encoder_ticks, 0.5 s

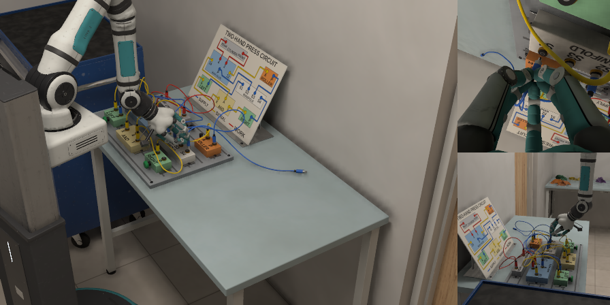R joints -6 38 142 -143 43 112, 495 -56 105, 58 -35 -73, 71 66 25, 7, tips 0 -12 148, 11 -3 147, 7 10 148, -6 9 147, -10 -4 147. Torso joints 793. Base. Camera -770 -1561 1346, 58 59 -55, 71 -70 0
1980,2481,3660,420,2535,3320,7,0,-12,148,11,-3,147,7,10,148,-6,9,147,-10,-4,147,793,0,0,2048

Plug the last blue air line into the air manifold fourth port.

2034,2444,3671,314,2454,3269,0,0,-10,147,8,-2,146,6,8,147,-5,-4,141,-2,5,141,793,0,0,2048
